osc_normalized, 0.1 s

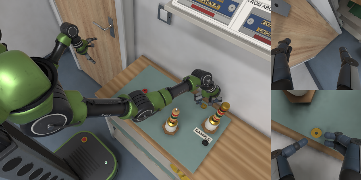R 721 -467 849, 3 -4 -100, -57 82 -5, 39, tips 0 -29 130, 12 28 131, -12 28 131. L 529 258 918, 64 10 -76, -61 -53 -59, 126, tips 0 75 145, 12 -74 147, -12 -74 147. Base. Camera 80 -552 1775, 39 39 -83, 68 -73 -2

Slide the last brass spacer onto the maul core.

[-0.002, 0.002, -0.053, 0.000, 0.000, 0.000, 0.47, 0.000, 0.023, 0.001, 0.000, -0.032, 0.001, 0.000, -0.032, 0.001, 0.000, 0.000, 0.000, 0.000, 0.000, 0.000, -1.00, 0.000, 0.000, 0.000, 0.000, 0.000, 0.000, 0.000, 0.000, 0.000, 0.000, 0.000, 0.000]
